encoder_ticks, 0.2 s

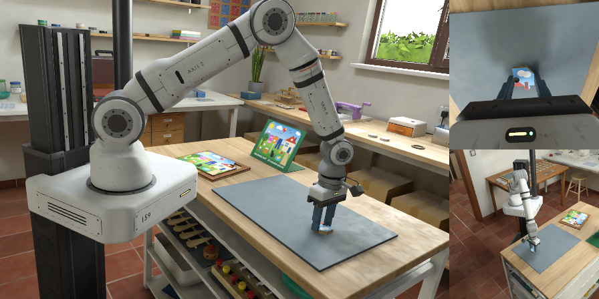R joints -36 49 100 0 31 63, 500 324 28, -1 0 -100, -46 -89 0, 43. Torso joints 525. Base. Camera 617 -569 507, -42 85 -31, 88 47 8
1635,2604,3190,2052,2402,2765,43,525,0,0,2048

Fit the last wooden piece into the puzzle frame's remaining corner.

1634,2588,3195,2052,2412,2767,33,525,0,0,2048
